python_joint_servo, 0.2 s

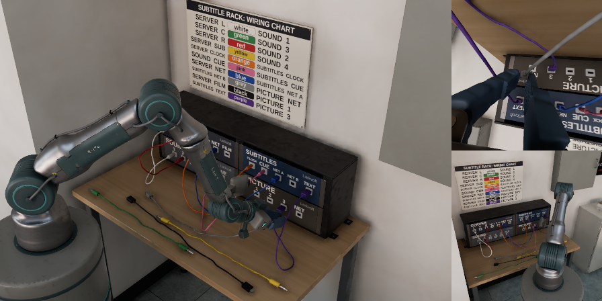R joints 56 53 108 -40 -41 23, 506 -516 118, 76 -37 -54, 50 86 13, 15. Torso joints 232. Base. Camera -738 -980 1170, 76 40 -52, 46 -89 -1
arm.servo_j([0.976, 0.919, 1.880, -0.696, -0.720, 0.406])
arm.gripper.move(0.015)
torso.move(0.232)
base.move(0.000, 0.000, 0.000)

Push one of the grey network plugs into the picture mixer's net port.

arm.servo_j([0.977, 1.041, 1.664, -0.990, -0.707, 0.580])
arm.gripper.move(0.008)
